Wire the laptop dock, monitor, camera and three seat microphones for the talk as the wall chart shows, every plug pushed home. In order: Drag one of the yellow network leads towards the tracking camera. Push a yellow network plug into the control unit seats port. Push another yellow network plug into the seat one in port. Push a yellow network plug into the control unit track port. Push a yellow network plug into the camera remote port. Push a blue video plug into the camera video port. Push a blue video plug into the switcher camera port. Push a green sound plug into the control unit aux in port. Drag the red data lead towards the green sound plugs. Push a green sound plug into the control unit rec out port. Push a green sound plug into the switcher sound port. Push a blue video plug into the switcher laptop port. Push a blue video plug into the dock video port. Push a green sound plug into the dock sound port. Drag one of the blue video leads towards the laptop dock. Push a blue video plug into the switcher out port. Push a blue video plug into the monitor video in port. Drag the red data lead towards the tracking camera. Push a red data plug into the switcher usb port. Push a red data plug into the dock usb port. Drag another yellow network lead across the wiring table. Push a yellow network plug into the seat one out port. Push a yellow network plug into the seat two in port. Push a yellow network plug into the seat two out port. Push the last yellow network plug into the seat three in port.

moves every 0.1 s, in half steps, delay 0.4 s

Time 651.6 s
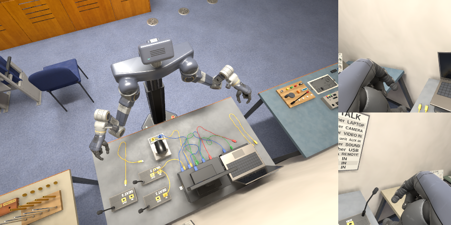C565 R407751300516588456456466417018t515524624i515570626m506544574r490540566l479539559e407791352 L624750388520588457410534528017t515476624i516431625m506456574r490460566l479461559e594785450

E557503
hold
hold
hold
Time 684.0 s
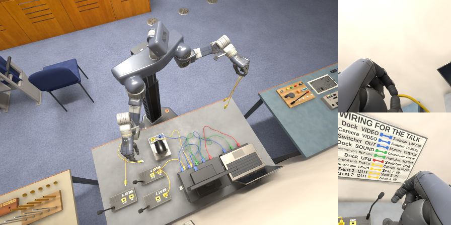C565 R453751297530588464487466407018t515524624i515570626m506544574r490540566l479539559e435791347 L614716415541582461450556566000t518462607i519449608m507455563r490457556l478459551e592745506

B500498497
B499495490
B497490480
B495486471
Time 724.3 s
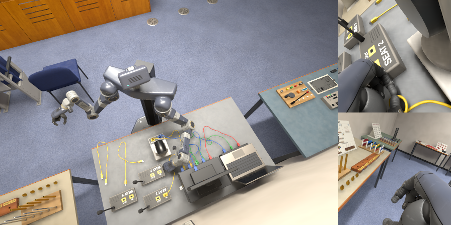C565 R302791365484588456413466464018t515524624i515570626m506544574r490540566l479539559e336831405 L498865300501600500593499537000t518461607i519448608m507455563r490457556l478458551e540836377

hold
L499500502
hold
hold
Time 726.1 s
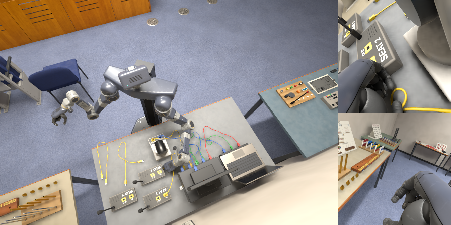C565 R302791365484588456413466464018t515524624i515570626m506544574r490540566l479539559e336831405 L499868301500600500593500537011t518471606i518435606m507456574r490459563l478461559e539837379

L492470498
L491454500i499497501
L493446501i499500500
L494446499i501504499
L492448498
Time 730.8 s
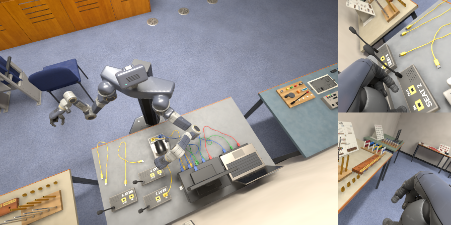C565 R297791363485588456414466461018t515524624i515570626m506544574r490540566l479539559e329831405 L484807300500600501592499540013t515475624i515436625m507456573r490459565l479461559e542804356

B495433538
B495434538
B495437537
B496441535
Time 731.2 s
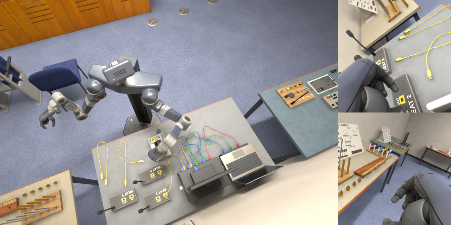C565 R281791358489588454418466453018t515524624i515570626m506544574r490540566l479539559e309831402 L473806314501600500587499549014t515474624i515433625m506456574r490460566l479461559e526804374

B496446531
B496453527
B496462522
B497472516
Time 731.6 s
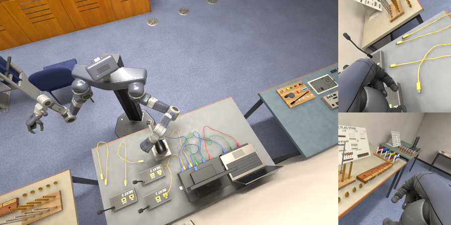C565 R262791350495588453424466444018t515524624i515570626m506544574r490540566l479539559e286831397 L458806328501600500581499558015t515475624i515432625m506456574r490460566l479461560e505804394

B499483510
B500493504
hold
hold
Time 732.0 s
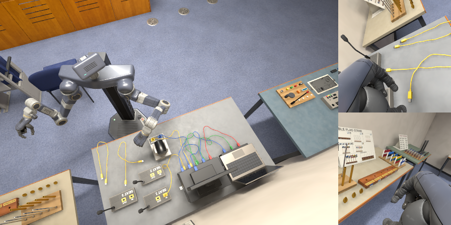C565 R250792342499588453429467438018t515524624i515570626m506544574r490540566l479539559e269831391 L447806337501600501576499565015t515474624i515432625m506456574r490460566l479461560e488804407

hold
hold
hold
hold
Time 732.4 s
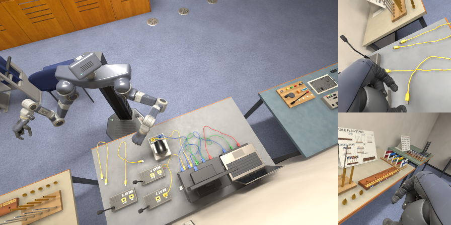C565 R248791340500588453430466437018t515524624i515570626m506544574r490540566l479539559e266831390 L445807338501600501575499566015t515474624i515432625m506456574r490460566l479461560e484804409

hold
hold
L496482490500496500500
L490468479501490501500
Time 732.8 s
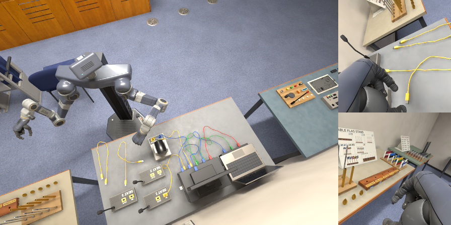C565 R248791341500588453430466437018t515524624i515570626m506544574r490540566l479539559e266831390 L445807339501600501575499566015t515474624i515432625m506456574r490460566l479461560e484804409

L486472472501476504500
L486486466503462506500
L486496460506454508500
L483502458508450511500e497486483
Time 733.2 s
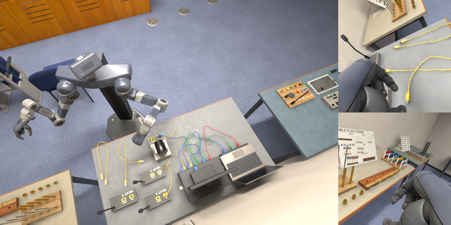C565 R248791341500588453430466437018t515524624i515570626m506544574r490540566l479539559e266831390 L445805338500600501574499567015t515475624i515432625m506456574r490460566l479461560e484803408

L482508456508446514500
L480512455507444516500
L480516455503446517500
L479520456503446517500
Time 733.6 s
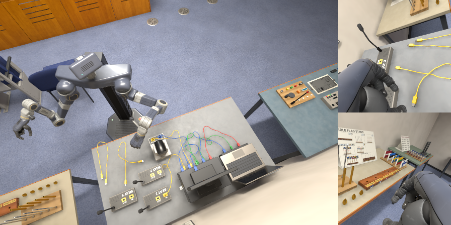C565 R248791341500588453430466437018t515524624i515570626m506544574r490540566l479539559e266831390 L442802330496600503555500583015t515474624i515432625m506456574r490460566l479461560e483799403

L480524458503446517500
L479528459500444517500e487508479
L477532460497444517500
L476534459496446516500
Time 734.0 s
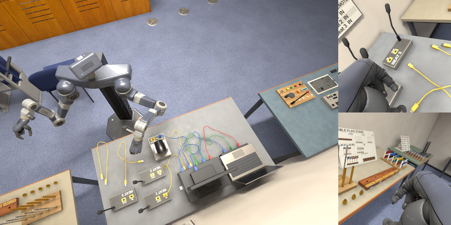C565 R248791340500588453430466437018t515524624i515570626m506544574r490540566l479539559e266831390 L437804320482598504518499598015t515474624i515432625m506456574r490460566l479461560e482798399

L475538460494446514500
L476540462493444516500
L475544463492444514500e469526469
L473548465490444513500e465524465
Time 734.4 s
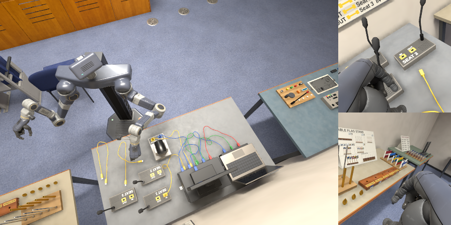C565 R248791340500588453430466437018t515524624i515570626m506544574r490540566l479539559e266831390 L432811310470595495477498597015t515474624i515432625m506456574r490460566l479461560e479801395

L470550465487444510500e458528460
L472554466486444508500e449530458
L470556467486444508500e441530458
L470560467486444506500e432530455
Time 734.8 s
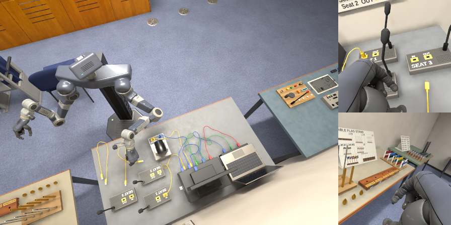C565 R248791340500588453430466437018t515524624i515570626m506544574r490540566l479539559e266831390 L426819300465591477440497580015t515474624i515432625m506456574r490460566l479461560e473806389

L470566467486444503500e424528455
L469570469484444501500e415524455
L472570472487446501500e409516455
L476570473492450500500
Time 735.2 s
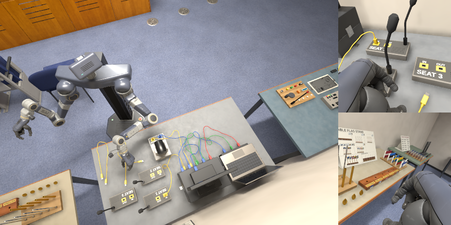C565 R248791340500588453430466437018t515524624i515570626m506544574r490540566l479539559e266831390 L420831291473585456413498549015t515474624i515432625m506456574r490460566l479461560e463813380

L486558480496462499500
L494542489499476499500
L500522494500488500500
hold
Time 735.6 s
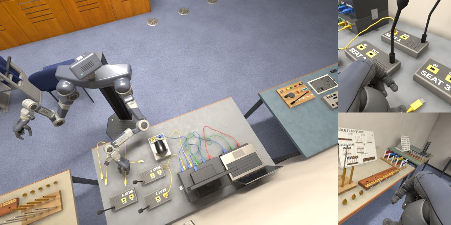C565 R248791340500588453430466437018t515524624i515570626m506544574r490540566l479539559e266831390 L414846283493580440401499511015t515474624i515432625m506456574r490460566l479461560e445818371

hold
hold
L503516489
L506534475
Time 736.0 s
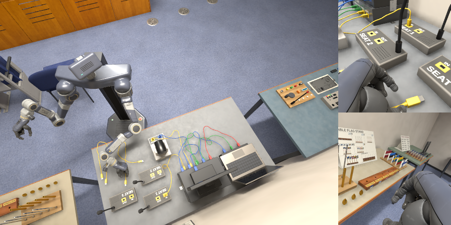C565 R247791340500588453430466437018t515524624i515570626m506544574r490540566l479539559e266831390 L412856280507579439401500490015t515474624i515432625m506456574r490460566l479461560e432819366

L506538472499502501500
L504530476
L504524484
L503518489
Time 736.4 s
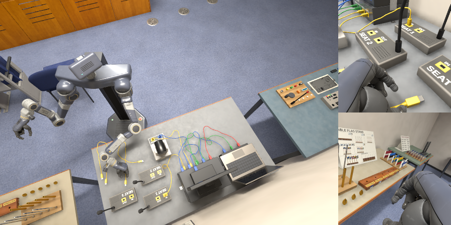C565 R248791341500588453430466437018t515524624i515570626m506544574r490540566l479539559e266831390 L412857279506579439401500490015t515474624i515432625m506456574r490460566l479461560e432819366

L503510494
hold
hold
Lt500495500i500504500
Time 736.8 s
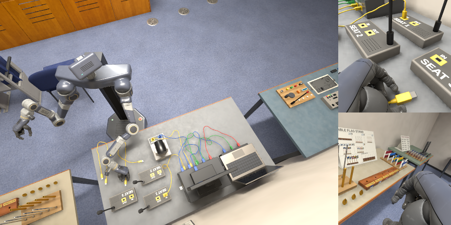C565 R247791340500588453430466437018t515524624i515570626m506544574r490540566l479539559e266831390 L413865273505579438400500491015t515474624i515432625m506456574r490460566l479461560e427819365

Lt500494500i500505500
Lt500494500i500505500
Lt500495500i500505500
Lt500495500i501505500
Lt500495500i501506500
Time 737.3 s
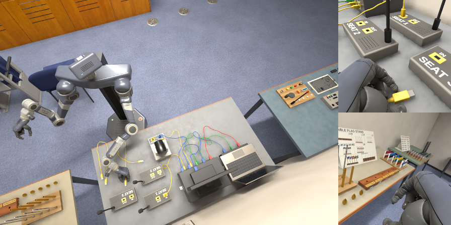C565 R247791340500588453430466437018t515524624i515570626m506544574r490540566l479539559e266831390 L413866272505579438400500491014t515474625i515433625m506456574r490460566l479461560e426819365

Lt500497499i501504499
Lt501489496i502512496m500500498r500500498l500500498
Lt502482493i503518493m501500497r500500497l501500497
Lt502479492i503519492
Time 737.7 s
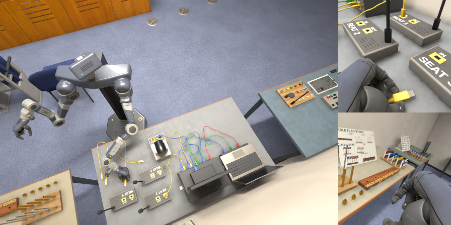C565 R247791340500588453430466437018t515524624i515570626m506544574r490540566l479539559e266831390 L413866272505579438400500491005t515467625i515438626m506456574r490460566l479461560e426819365

Lt502479492i503520491m500500497r500500497l501499497
Lm500500497r500500497
Li502520492m500500497l500500498
Lm500500497r500500497l500500498
